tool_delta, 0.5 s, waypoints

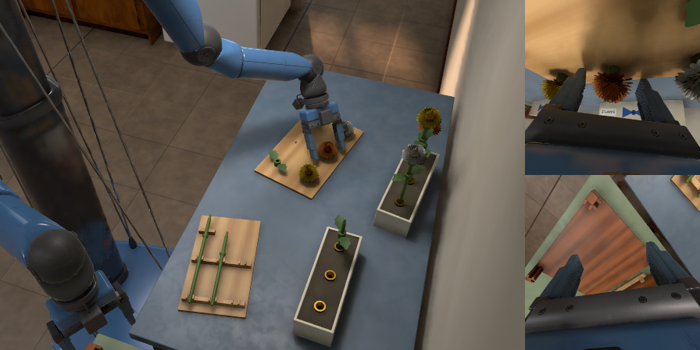R -278 838 388, 5 100 -5, 80 -1 61, 94. L 173 1012 991, 25 82 -52, 90 0 43, 74. Base. Camera 1048, 0 75 66, 100 0 0

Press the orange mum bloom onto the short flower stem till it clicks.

R500500500 L500500500500500500474 B500500500
